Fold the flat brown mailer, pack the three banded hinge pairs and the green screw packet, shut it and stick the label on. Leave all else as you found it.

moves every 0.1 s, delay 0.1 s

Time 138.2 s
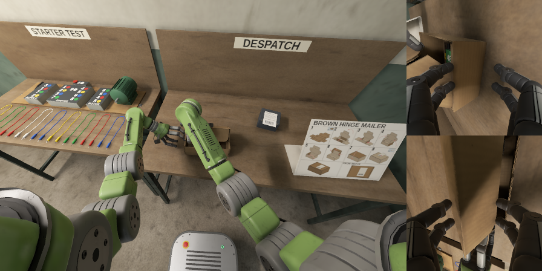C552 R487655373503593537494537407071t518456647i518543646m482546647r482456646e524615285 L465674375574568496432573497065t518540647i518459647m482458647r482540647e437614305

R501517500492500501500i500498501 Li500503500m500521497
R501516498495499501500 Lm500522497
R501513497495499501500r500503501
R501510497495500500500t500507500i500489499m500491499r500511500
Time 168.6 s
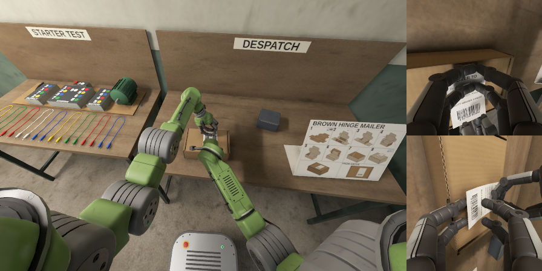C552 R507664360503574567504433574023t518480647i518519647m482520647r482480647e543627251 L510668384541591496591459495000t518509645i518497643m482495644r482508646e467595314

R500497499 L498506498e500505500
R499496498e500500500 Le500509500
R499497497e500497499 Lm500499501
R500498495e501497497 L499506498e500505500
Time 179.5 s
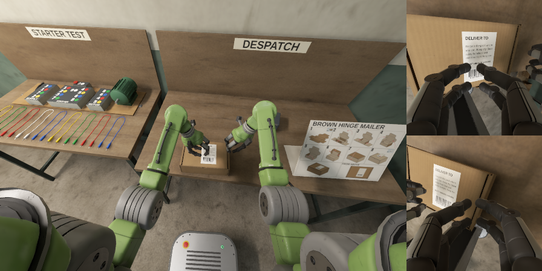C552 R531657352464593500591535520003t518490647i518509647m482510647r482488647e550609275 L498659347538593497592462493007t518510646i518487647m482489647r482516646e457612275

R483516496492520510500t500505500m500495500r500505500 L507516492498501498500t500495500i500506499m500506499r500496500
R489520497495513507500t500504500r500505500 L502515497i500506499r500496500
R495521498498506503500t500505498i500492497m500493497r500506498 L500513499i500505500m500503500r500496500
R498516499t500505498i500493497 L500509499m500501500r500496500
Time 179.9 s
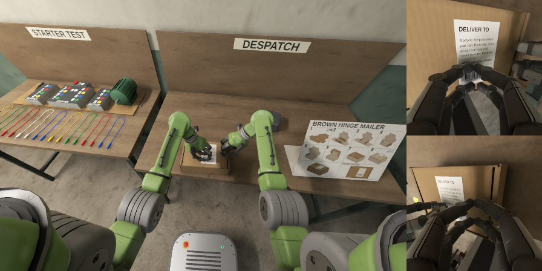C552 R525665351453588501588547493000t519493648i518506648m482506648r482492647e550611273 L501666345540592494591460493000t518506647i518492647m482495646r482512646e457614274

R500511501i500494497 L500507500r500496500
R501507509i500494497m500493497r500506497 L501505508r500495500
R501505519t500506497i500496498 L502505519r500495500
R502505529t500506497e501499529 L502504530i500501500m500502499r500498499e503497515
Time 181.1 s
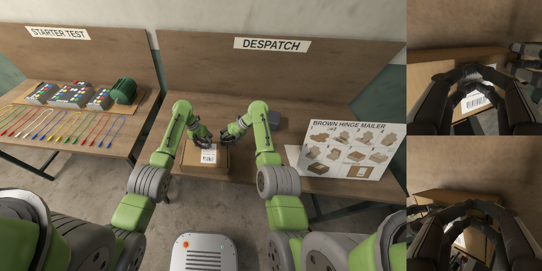C552 R526667368453588501588547493000t518493646i518505646m482500643r482489648e551608291 L502666363540591495591459493000t518509647i518497645m482497646r482509647e460610291

R500494499t500496500i500505500m500509502r500500498 L499497498i500500499m500503499
R501486499t500483501i500519502m500523504r500487500 L499490496
R504476497501500498500t500475500i500527501m500529502r500478500 L498485486501500500500t500496498i500501499m500504498
R508470494503501495500i500524500m500525501r500479500 L498485473502499500500m500504498
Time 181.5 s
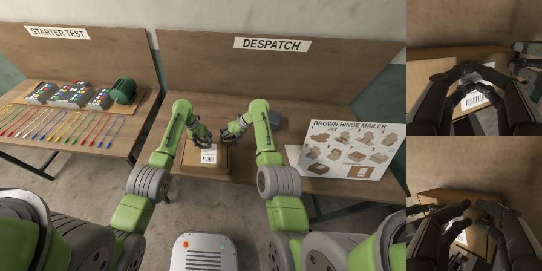C552 R526663368453588501588547493015t518483647i518514647m482513646r482484647e551607289 L502664361540591495591460493000t518507647i518494645m482496646r482509647e460609289

R518468488506502490500i500514499 L496491459504498500500
R528469483508503486500t500497500m500506500 L495496452505498499500
R533471481509503484500i500501500m500501500r500499500 L495498449505498499500
R533472483510503484500t500501500 L496499450505498499500r500496498
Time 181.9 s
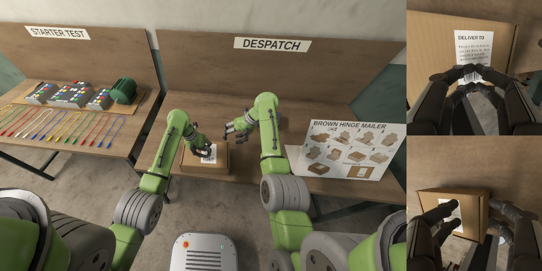C552 R536651363468594512594533493049t518467646i518533647m482532647r482468647e551604282 L500661345541591502591460493000t518507646i518494645m482496646r482509646e457612272

R530476486509503485500i500499500 L496501451505497500500
R525481489506503487500e499499488 L496505454505497500500m500503498e486528450
R515489493503502492500t500501500i500499500m500499500r500501500 L497519467504499499500
R505496497 L498532483
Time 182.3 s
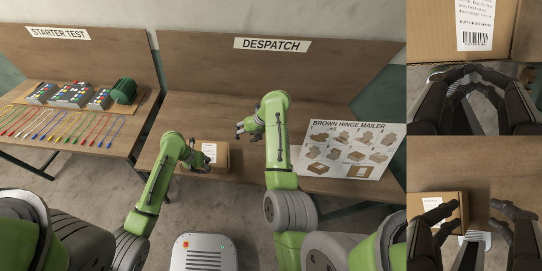C552 R548641359487596524599515492048t518468646i518532647m482532647r482468647e551604272 L499662326541591512591460493000t518507646i518494645m482496646r482509646e451617249

L500531498500500500500
L501523509
L501511517
L501503522
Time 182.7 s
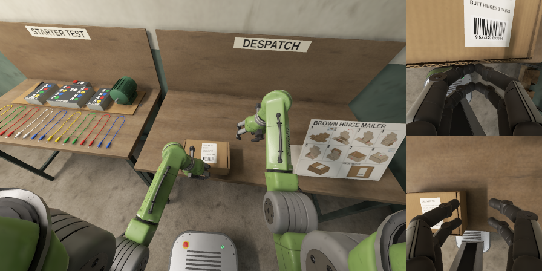C552 R548641359488596524599514492047t518469646i518532647m482531647r482469647e551604270 L499673325541590512591460493000t518507646i518494645m482496646r482509646e450624245

L502499525t500491496i500511495m500512494r500488495
L502500526t500479487i500528482m500529481r500471482
L501500524t500468478i500541467m500541466r500458467
L501499521t500468477i500542465m500542464r500457465
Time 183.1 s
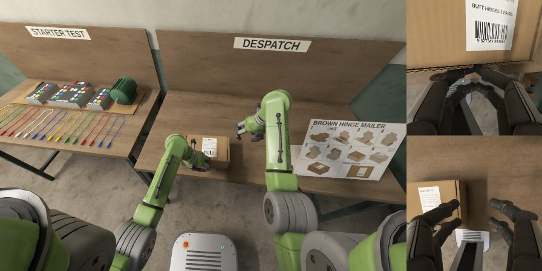C552 R548641359488596524599514492047t518469646i518532647m482531647r482469647e551604271 L500674337541590512591460493000t518505645i518496645m482498645r482507645e452624254

L501499512
L500499504t500468478i500542466m500541465r500458466
hold
Lr500457466
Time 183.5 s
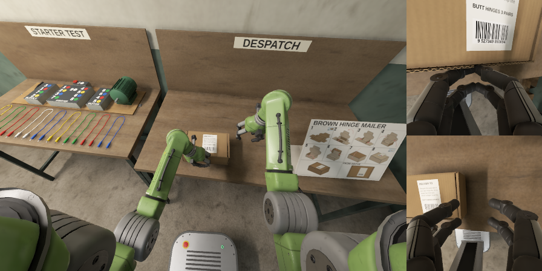C552 R548641358488596524599514492047t518469646i518532647m482531647r482469647e551604270 L500674341541591512591460493000t518505645i518496644m482498645r482507645e454624259

L500497499i500543466e500494500
L500488498e500492500
L500477497t501470480i500541469m500539469r500459470
L502469500498501500500t501471482i500539472m500537472r500462473
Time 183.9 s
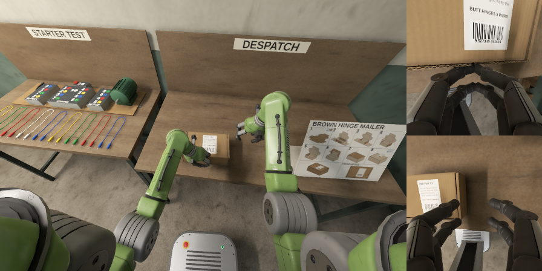C552 R548643358488596524599514492047t518469646i518532647m482531647r482469647e551605270 L500672341541590512591460493000t518505645i518496645m482498645r482507645e454623259

L505467507496502500500t501468478i500542467m500540467r500458468
L509478523494503501500t500467477i500543465m500541465r500457466
L513493535492504501500
L514502539491504500500
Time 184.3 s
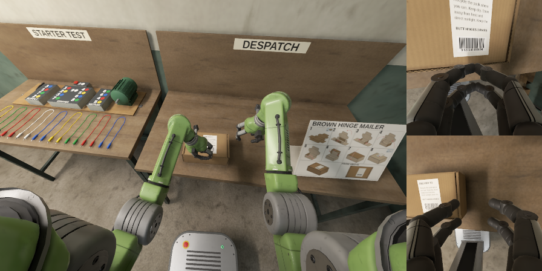C552 R548642359488596524599514492047t518469646i518532647m482531647r482469647e551605271 L503662347540591505591460493000t519505646i518496645m482498645r482507645e456618268

L512507533493503500500
L507511520496502501500t500470479i500540468m500538469r500460470
L503515507t500476484i500533477m500531477r500467478
L500513500t500482489i500525484m500523484r500476485
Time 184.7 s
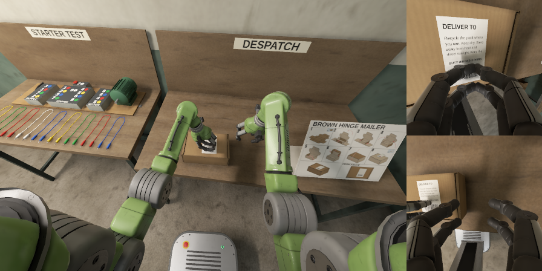C552 R548643358488596524599514492047t518469646i518532647m482531647r482469647e550605269 L507665358540592494591460493000t518505646i518496645m482498645r482507645e461611286

L501509498t500489493i500515491m500514491r500485491
L510505498t500496497i500505497m500504497r500495497
L519504500t500499499i500499500m500500499r500500499
L519503510t500499499m500500499
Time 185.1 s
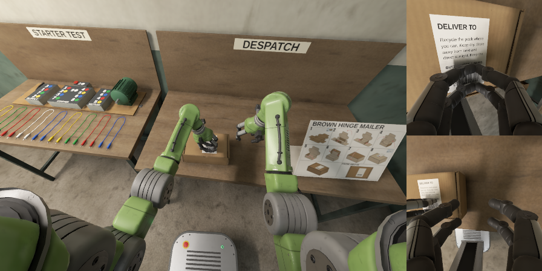C552 R548642358488596524599514492047t518469646i518532647m482531647r482469647e551605270 L510668359540592495591460492000t518507646i518496644m482497645r482508645e463613288

L512502521
Re500499501 L507502529m500501500e508492530
L501502529
L491502521
